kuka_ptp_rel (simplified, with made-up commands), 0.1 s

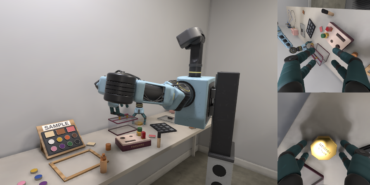R joints 84 46 -106 66 -86 69 -6, 557 -340 19, 0 0 -100, -90 -44 0, 83, tips 19 -50 131, 19 49 131, -19 50 131, -19 -50 131. L joints 122 70 -120 119 -44 55 122, 413 131 250, 0 -71 -70, -1 70 -71, 42, tips 19 29 131, 19 -29 131, -19 -29 131, -19 29 131. Torso joints 690. Base. Camera -129 924 497, 48 -87 -15, -87 -49 3

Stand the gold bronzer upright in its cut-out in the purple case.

R: PTP_REL {A1 -0.14, A2 -0.07, A3 0.00, A4 -0.21, A5 0.02, A6 -0.11, A7 -0.13}
R: GRIP(59.9)
R: SET_thumb({thumb_x 0.0, thumb_y 3.6, thumb_z 0.0})
R: SET_index({index_x 0.0, index_y -3.4, index_z 0.0})
R: SET_middle({middle_x 0.0, middle_y -3.5, middle_z 0.0})
R: SET_ring({ring_x 0.0, ring_y 3.5, ring_z 0.0})
L: GRIP(31.9)
L: SET_thumb({thumb_x 0.0, thumb_y -1.0, thumb_z 0.0})
L: SET_index({index_x 0.0, index_y 1.4, index_z 0.0})
L: SET_middle({middle_x 0.0, middle_y 1.0, middle_z 0.0})
L: SET_ring({ring_x 0.0, ring_y -1.0, ring_z 0.0})
